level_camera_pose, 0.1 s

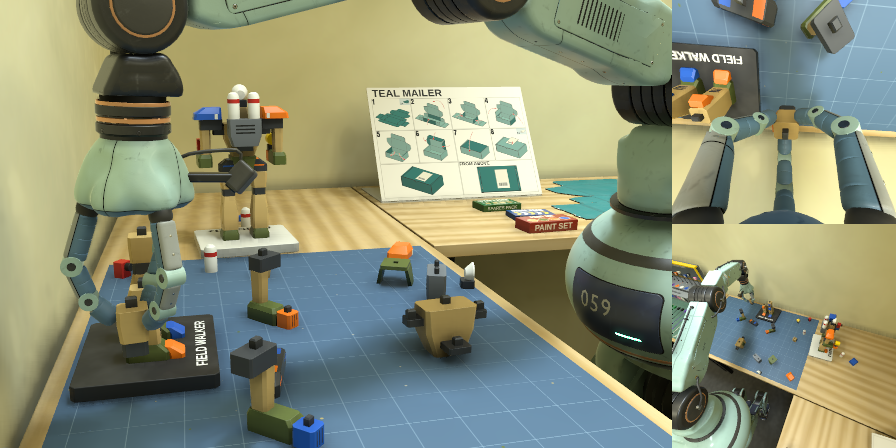R -173 205 545, -5 100 0, -23 -1 -97, 27, tips 0 -18 146, 19 11 146, -20 13 146. Base. Camera 1099, 0 23 97, 100 0 0
R457551386495600500477499403027t500500500i500500500m500500500 B500500500

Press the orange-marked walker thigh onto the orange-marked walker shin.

R455546392496600501444499417012t500513494i485493493m517489492
